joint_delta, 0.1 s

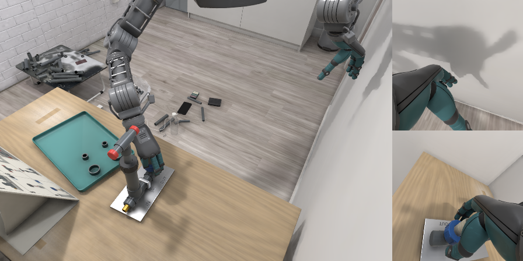R joints 6 42 1 89 53 -62 -22, 540 -455 78, -1 -2 -100, 95 30 -2, 59, tips 15 9 125, 24 84 125, 7 84 125, -10 40 66. L joints 114 16 -119 85 97 -100 145, 556 128 316, -3 -6 -100, -8 -100 6, 96, tips 15 12 123, 21 -106 124, 4 -106 125, -13 -107 122. Torso joints 385. Base. Camera 1077 -514 766, -66 25 -71, 31 95 5

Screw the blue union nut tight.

R588521457379691413165501t500500500i500500500m500500500r500500499 L501500500499500499499500 B500500500
